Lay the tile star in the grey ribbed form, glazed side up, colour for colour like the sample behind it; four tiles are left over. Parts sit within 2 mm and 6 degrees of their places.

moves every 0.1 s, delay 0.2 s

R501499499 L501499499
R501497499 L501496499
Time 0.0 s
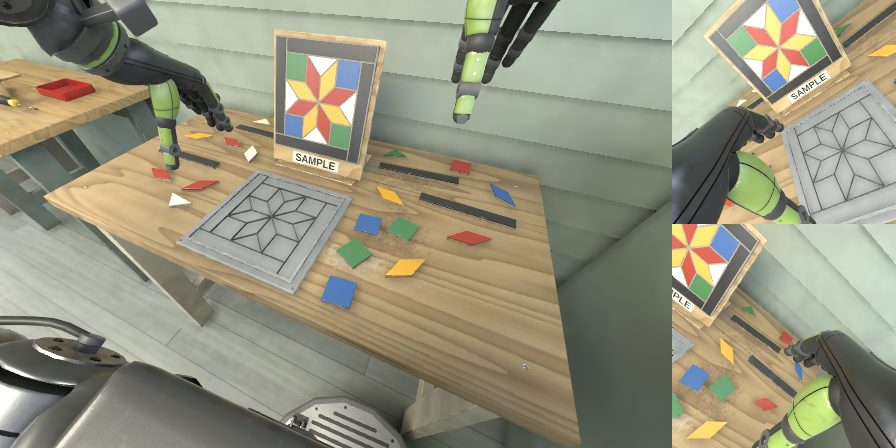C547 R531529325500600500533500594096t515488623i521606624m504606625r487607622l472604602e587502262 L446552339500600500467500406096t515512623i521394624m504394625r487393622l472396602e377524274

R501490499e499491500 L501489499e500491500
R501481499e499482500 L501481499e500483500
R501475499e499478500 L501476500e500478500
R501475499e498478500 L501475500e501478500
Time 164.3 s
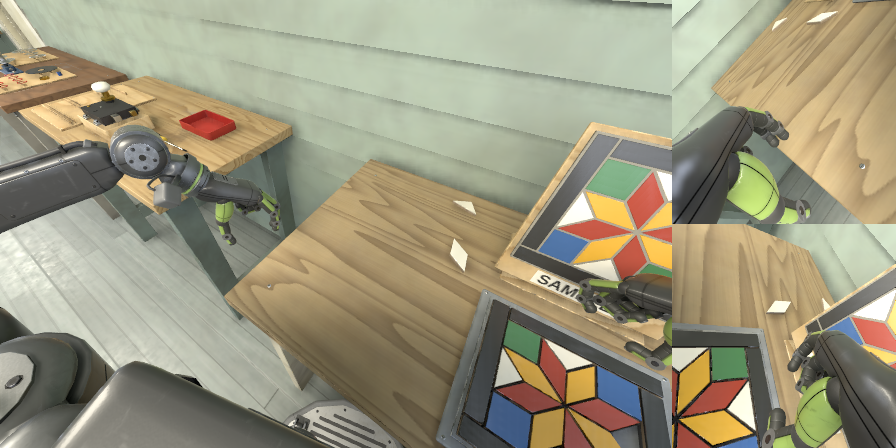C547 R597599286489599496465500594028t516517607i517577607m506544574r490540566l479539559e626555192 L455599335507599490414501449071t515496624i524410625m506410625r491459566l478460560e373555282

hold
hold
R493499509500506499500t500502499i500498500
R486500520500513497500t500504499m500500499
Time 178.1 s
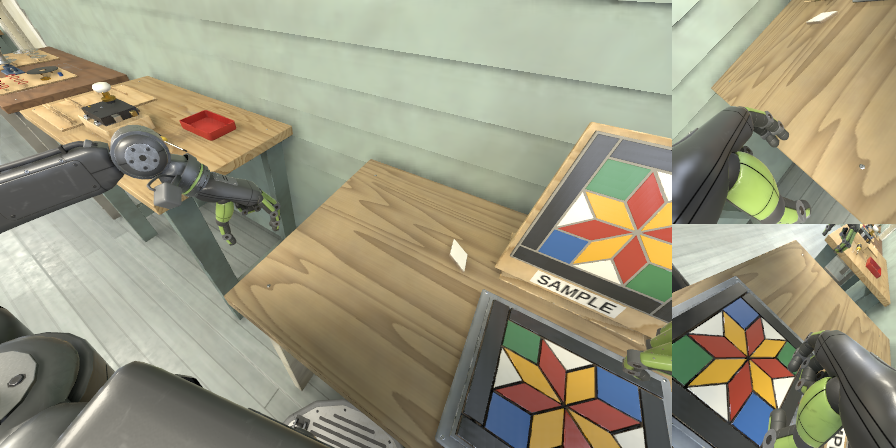C547 R599594268499600497408500540029t516517607i516577608m506543573r491540564l479539559e624555187 L454599335506599490414500449071t515496624i524410625m506410625r491459566l478460560e373555282

R502483511496497501500r499501501
R501489507498498501500
R501494504
hold
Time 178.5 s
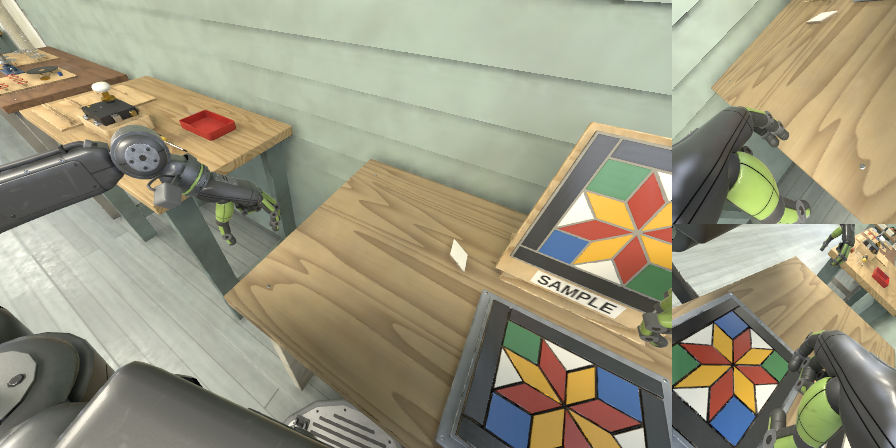C547 R600585274496599489406500534029t516517607i516577608m506543574r490540566l479539560e628555201 L454599335506599490414500449071t515496624i524410625m506410625r491459566l478460560e373555282

R500499500499500500500
hold
hold
hold
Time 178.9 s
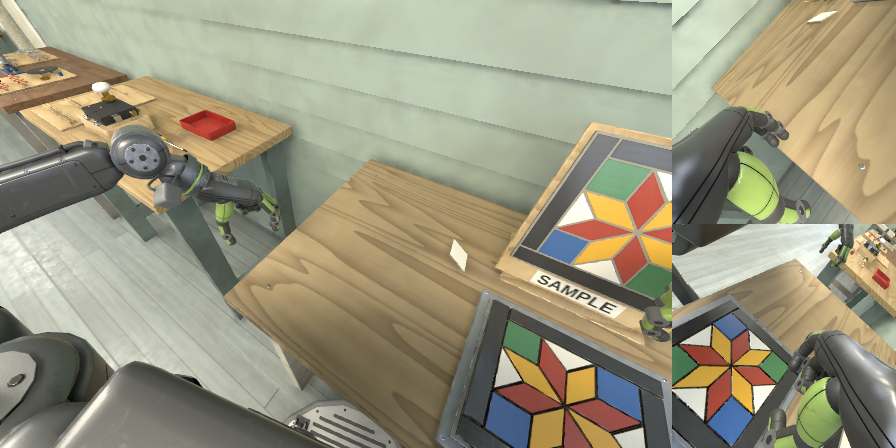C547 R601584275496599488406500533029t516517607i516577608m506543574r490540566l479539560e629554204 L454599335506599490414500449071t515496624i524410625m506410625r491459566l478460560e373555282

hold
R500500499
R500500498
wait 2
R499499500
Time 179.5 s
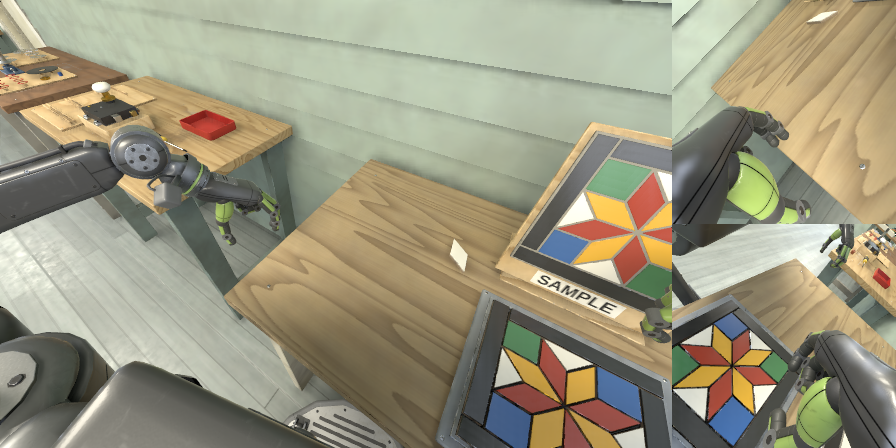C547 R601584274496599488406500533029t516517607i516577608m506543574r490540566l479539560e629554203 L454599335506599490414500449071t515496624i524410625m506410625r491459566l478460560e373555282

hold
R504500496
R512502489
R522504481
R530506473
R536508468
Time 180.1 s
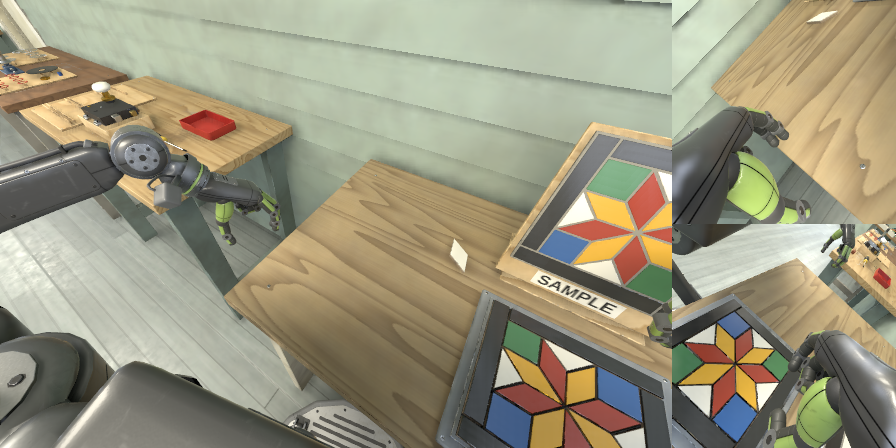C547 R603585272496599488406500533029t516517607i516577608m506543574r490540566l479539560e628555201 L454599335506599490414500449071t515496624i524410625m506410625r491459566l478460560e373555282

R540509465
R539509466
R534507470e495502484
R527506476e497503490
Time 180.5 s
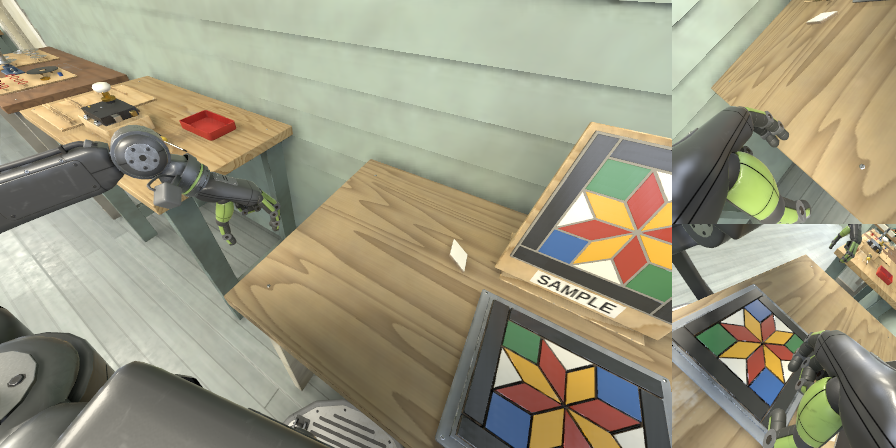C547 R618588259495599489406499533029t516517607i516577608m506543574r490540566l479539560e625555190 L454599335506599490414500449071t515496624i524410625m506410625r491459566l478460560e373555282

R520504483e498502494
R513502489e499500496
R508501493e500500498
R504500497500500499500
